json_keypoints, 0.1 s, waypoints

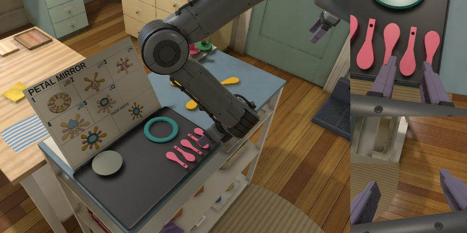R 404 -342 136, 22 29 -93, 74 -67 -3, 94. L 115 375 54, 43 19 -88, 40 -92 0, 38. Base. Camera -431 747 813, 64 -30 -71, -42 -91 0
{"right": {"points": [377.1, -377.4, 247.4, 361.2, -304.3, 137.6, 446.0, -380.3, 133.9]}, "left": {"points": [63.2, 352.7, 160.4, 126.3, 348.4, 54.4, 103.1, 402.0, 54.4]}, "base": [0.0, 0.0, 0.000]}

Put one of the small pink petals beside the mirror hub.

{"right": {"points": [376.9, -377.3, 247.9, 361.0, -304.1, 138.2, 445.9, -380.2, 134.4]}, "left": {"points": [65.4, 353.4, 158.0, 128.5, 349.1, 52.0, 105.4, 402.7, 52.1]}, "base": [0.3, 0.1, 0.000]}
